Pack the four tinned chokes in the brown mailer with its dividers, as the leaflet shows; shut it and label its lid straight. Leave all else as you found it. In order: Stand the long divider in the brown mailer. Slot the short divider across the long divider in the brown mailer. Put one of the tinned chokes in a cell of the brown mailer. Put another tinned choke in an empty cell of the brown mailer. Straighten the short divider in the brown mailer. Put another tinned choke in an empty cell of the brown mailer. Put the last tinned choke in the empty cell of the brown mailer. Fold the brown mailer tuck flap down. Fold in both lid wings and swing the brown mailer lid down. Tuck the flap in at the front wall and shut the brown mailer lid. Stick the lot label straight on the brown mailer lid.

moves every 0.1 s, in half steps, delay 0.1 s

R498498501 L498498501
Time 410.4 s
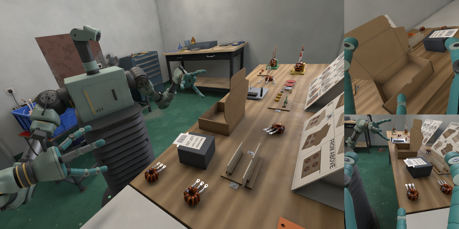C527 R430571345575512564554544428142t500418647i571541647m429541647e343605344 L521573463532507406406490467142t500582647i571459647m429459647e460621539

hold
L497498497499502502500
L497496491497504503500
L496496484496506505500
L495496475493508508500
L493496469492510512500e526512474
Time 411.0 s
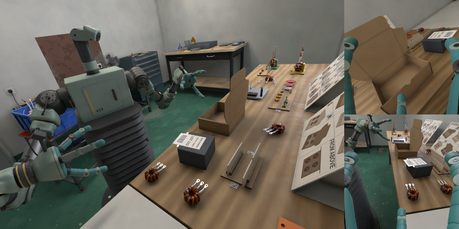C527 R430571345575512564554544428142t500418647i571541647m429541647e343605344 L520573461530506405406488469142t500582647i571459647m429459647e461622538

L489494459489514516500e533516466
L486492450489518517500e539518460
L484490441488520519500e545516455
L480486435487524521500e550514450
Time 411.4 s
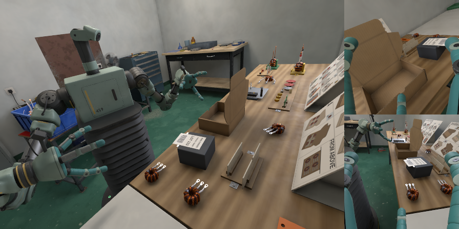C527 R430571345575512564554544428142t500418647i571541647m429541647e343605344 L519572454523503403405479477142t500582647i571459647m429459647e466624532

L476482428489526524500e556512446
L471480422490530526500e561510441
L466476419492532527500e566508434
L461472415491536529500e569504429
